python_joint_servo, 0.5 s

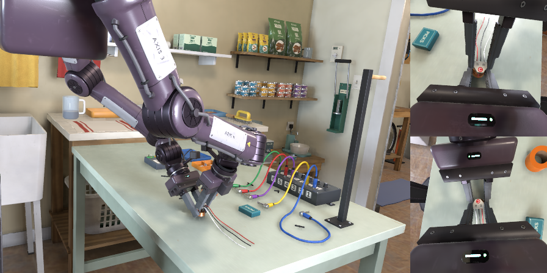R joints 26 -1 -21 48 -65 -52 -28, 458 25 47, -13 42 -90, 95 30 0, 25. L joints 23 29 -59 66 -34 3 16, 455 39 18, 21 -69 -69, -95 -30 1, 28. Torso joints 916. Base. Camera -64 -783 448, 52 83 -20, 85 -51 8
right.servo_j([0.456, -0.021, -0.372, 0.842, -1.135, -0.907, -0.487])
right.gripper.move(0.025)
left.servo_j([0.399, 0.506, -1.026, 1.154, -0.590, 0.044, 0.285])
left.gripper.move(0.028)
torso.move(0.916)
base.move(0.000, 0.000, 0.000)

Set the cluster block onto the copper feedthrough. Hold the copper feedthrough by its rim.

right.servo_j([0.483, -0.026, -0.331, 0.765, -1.160, -0.847, -0.525])
right.gripper.move(0.000)
left.gripper.move(0.000)
